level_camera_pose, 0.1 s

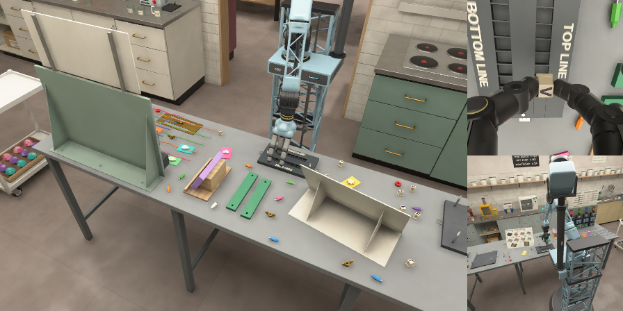R 227 1100 1274, -3 100 -8, -44 -9 -89, 12, tips 0 -19 176, 30 95 176, 0 17 178, -30 95 176. Base. Camera 1192, -1 66 75, 100 1 0
R557775569497600492456491411012t500500500i500500500m500500500r500500500 B500500500

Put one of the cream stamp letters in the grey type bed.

R556778569496600492454491411000t500508497m500489496
